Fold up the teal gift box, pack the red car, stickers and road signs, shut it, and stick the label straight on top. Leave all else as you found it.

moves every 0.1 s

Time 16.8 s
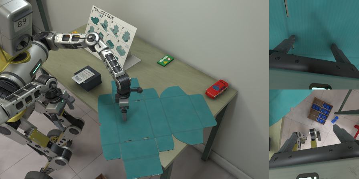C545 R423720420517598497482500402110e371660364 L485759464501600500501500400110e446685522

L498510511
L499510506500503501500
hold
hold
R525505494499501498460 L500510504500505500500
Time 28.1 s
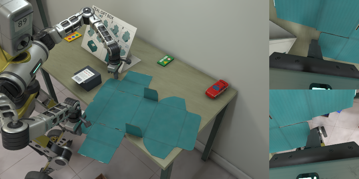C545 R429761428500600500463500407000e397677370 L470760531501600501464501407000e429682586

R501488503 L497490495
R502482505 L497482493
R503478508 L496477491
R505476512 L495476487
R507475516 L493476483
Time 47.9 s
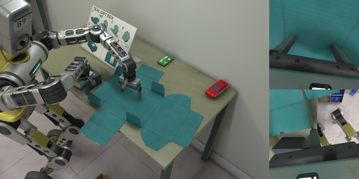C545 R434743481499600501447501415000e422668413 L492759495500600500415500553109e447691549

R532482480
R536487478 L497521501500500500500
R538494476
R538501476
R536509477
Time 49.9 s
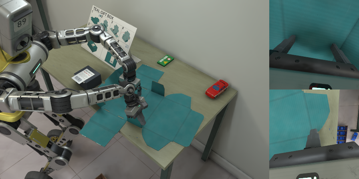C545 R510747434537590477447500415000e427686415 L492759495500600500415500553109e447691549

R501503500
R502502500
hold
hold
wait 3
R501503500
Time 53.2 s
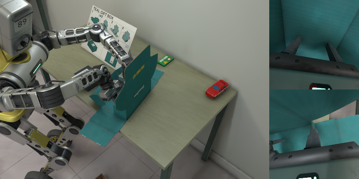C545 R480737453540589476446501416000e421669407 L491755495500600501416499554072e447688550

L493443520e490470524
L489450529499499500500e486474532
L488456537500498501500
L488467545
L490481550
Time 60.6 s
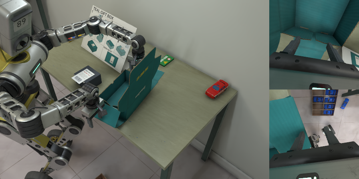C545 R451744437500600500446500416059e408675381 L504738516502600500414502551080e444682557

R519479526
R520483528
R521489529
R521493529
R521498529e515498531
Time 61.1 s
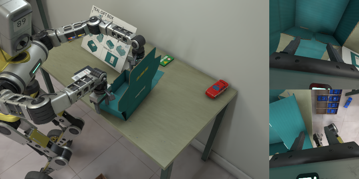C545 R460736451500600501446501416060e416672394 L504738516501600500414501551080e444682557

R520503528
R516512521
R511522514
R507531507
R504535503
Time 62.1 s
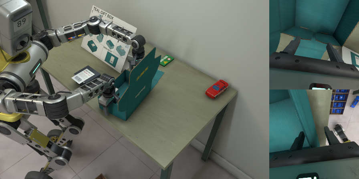C545 R467754461501600501446502416060e424682406 L504738516501600499414501551080e444682557

hold
R500503498499500501460
R500504498499500501460
R500503497499500502462
R500502496
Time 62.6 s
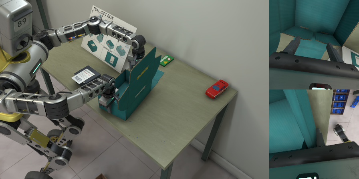C545 R467755462501600501446501416012e424683406 L504738516501600499414501551080e444682557

R500501497
R500502497
R500504498
R500506498
R501508498
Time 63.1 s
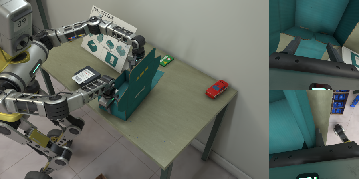C545 R466756461500600501446501416010e424683406 L504738516501600499414501551080e444682557

R501512498
R501516498
R500518498
R500520498
R500521498500500501497
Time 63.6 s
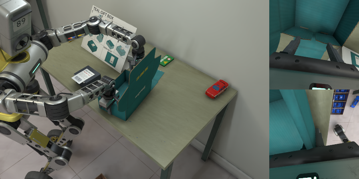C545 R466758461500600501446501416010e424684406 L504738516502600500414501551080e445682557

R501520498500500501503
R501519498500500501497
R501513498
R501508498
R501507499
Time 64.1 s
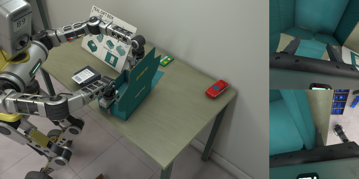C545 R466758461500600501446501416009e424685406 L504738516501600500414501551080e445682557

hold
hold
R501503500 L500492504501496501480
R501500500 L501469507501489501500
R501499500 L504459512500474499500
R501499498 L503471517500461500500
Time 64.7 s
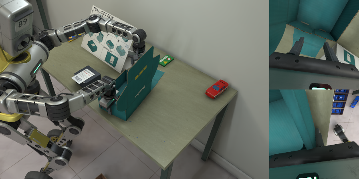C545 R467758461500600500446500416009e424684406 L505728519500600501406500534060e444678557

R507500490501497500500 L504487522500455500500e496491506
R515500479500493500500e498500492 L504495522500453500500e495495508
R521500470500490500500e497502491 L504500521500453500500e497497507
R526500465500488500500e498507491 L505502521500453500500
R529501461500487500500e498510492 L505503521500453500500
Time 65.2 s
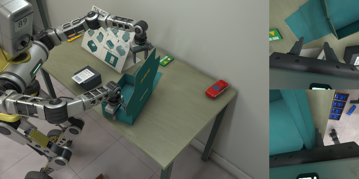C545 R475758450499600501459501409009e423686402 L507724531500600501412500452060e442675561

R531501460500486500500e499509497 L504504521500453499500
R530501461500487500500e501510501 L504508522500453499500
R528502465500487500500e503509507 L504515521500455500500
R525505470500489499500e505510510 L504532517500464500500
R520508476499491499500 L503545512500474500500
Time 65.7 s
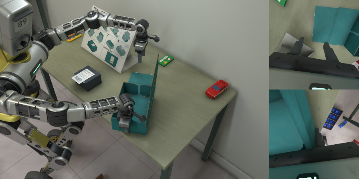C545 R490758430500600501482501402009e424691404 L509732541500600500474500403060e441678565

R511508485 L502534506500486500500
L501513501
hold
hold
hold
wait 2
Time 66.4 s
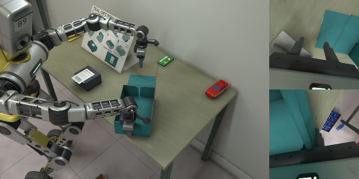C545 R493758427500600501486501401009e425692406 L509740543500600500486500401060e441682566

L500500499
hold
hold
hold
R500511498 L501518499500500500460
R500513498 L501535498500500500460
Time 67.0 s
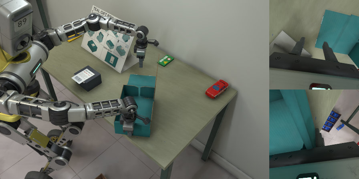C545 R493758427500600501486501401009e425693406 L509740543501600500486500401055e441683566

R500514498 L501545498500500501460
L501542497
L501531497
L501518497
L501508495
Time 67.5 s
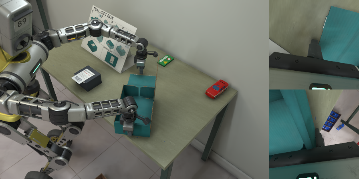C545 R493758427500600501486501401009e425693406 L509760542500600500486500401000e443692565

L500503493
L500501492e501496497
L501499493
L501492494
L500485493
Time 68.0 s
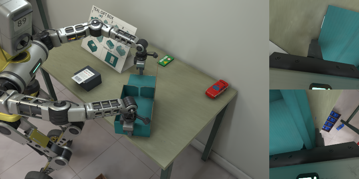C545 R493758427500600501486501401009e425693406 L509759540500600501486501401000e443690565

L500480490
L500477487
L499476484
L499477481
L498479478
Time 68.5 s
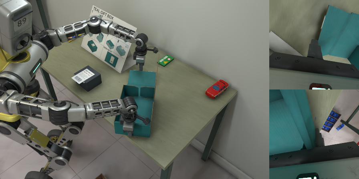C545 R493758427500600501486501401009e425693406 L508747536500600501487501401000e443685564

L498482475
L497486472e502489488
L497490471
L498496480
L500502491
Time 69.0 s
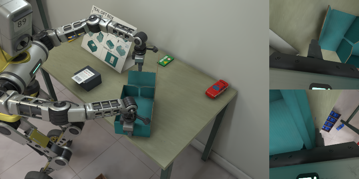C545 R493758427500600501486501401009e425693406 L507738525501600501486501401000e444680559

hold
hold
L503504512500500500540
L504504521500500500540
L501506502500500501540
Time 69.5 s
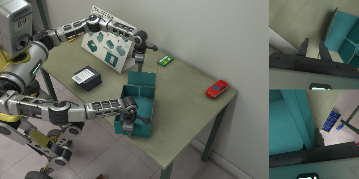C545 R493758427500600501486501401009e425693406 L507738528501600501486501401033e443681561

R500514499500500500500 L498508476500500501520
L498521477
L501534494
L502541505e501514502
L502535505
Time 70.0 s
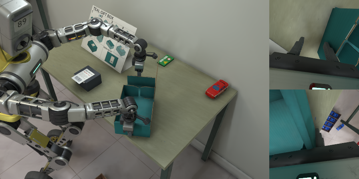C545 R493758427500600501486501401009e425693406 L507750524500600500486500401060e445686559

L501514501
L500493494
L500477487
L499472482
L499473477
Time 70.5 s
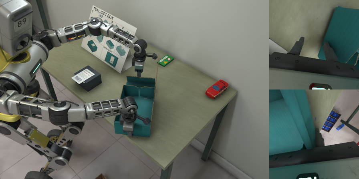C545 R493758427500600501486501401009e425693406 L506747522500600501487501401059e445684557

L498475472
L497479468
L497484466
L497489465e502492478
L497493464e502493476
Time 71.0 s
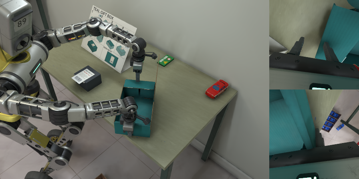C545 R493758427500600501486501401009e425693406 L504737508500600500487500401060e446679548

L497497464
L497502466
L498512474
L499521483
L500530491
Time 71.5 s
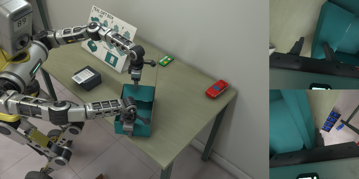C545 R493758427500600501486501401009e425693406 L502738492500600500486500401060e447681538

L501535496
L501538499
L502535500e501514498
L502523501
hold
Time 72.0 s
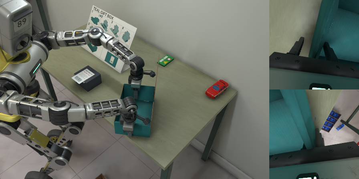C545 R493758427500600501486501401009e425693406 L502754490500600499486500401060e448688537

hold
hold
hold
L503503502501500500460
L504504502501501500460
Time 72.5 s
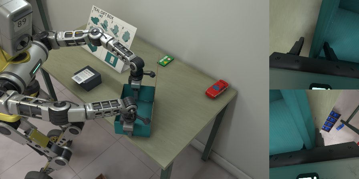C545 R493758427500600501486501401009e425693406 L502754491500600499486499401060e448688537

L504504502501500500460
L504501505502499500477
hold
L503501504
L503503503
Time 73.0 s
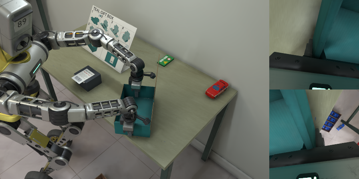C545 R493758427500600501486501401009e425693406 L502755490500600500486500401011e448689536

L503506503
L503509502
L503512502
L503517502
L502518502
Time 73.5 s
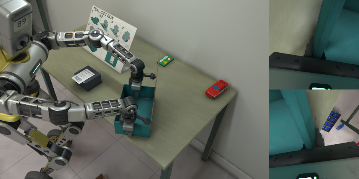C545 R493758427500600501486501401009e425693407 L502757491500600500486500401010e448690536

L502519502
L502520502
hold
L502518502
L502512502
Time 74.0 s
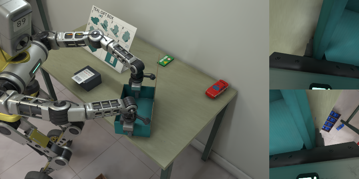C545 R493758427500600501486501401009e425693407 L502758491501600500486500401010e448691536

L502506502
L502505501
L502505501
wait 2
L502497501500500500506
L502490501
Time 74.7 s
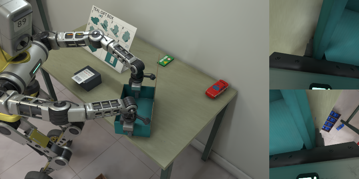C545 R493758427500600501486501401009e425693406 L502758491500600500486500401010e448691536

L502489501
hold
hold
hold
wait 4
L502503499
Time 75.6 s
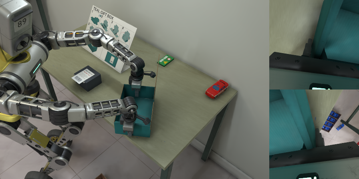C545 R493758427500600501486501401009e425693406 L502755491500600500486500401015e448689537

hold
hold
hold
L501501500500500500494
L501501501
